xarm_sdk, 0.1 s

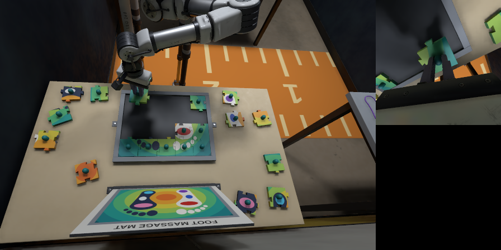R 551 -73 76, -1 0 -100, -34 -94 0, 16. Base. Camera 998 30 711, -43 13 -89, 5 99 12
arm.set_servo_cartesian([550.9, -72.6, 76.5, -179.9, 0.4, -20.0])
arm.set_gripper_position(127)
base.move(0.0, 0.0, 0.0)

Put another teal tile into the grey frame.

arm.set_servo_cartesian([552.6, -97.9, 56.8, -180.4, 0.2, -15.9])
arm.set_gripper_position(0)
